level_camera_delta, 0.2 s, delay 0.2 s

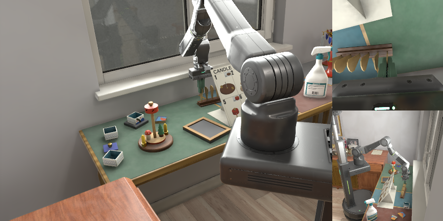R 124 563 1377, -2 100 6, -94 0 -35, 2. Base. Camera 645, -4 43 90, 100 9 0

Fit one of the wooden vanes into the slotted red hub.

R482452474497493492498 B500500500
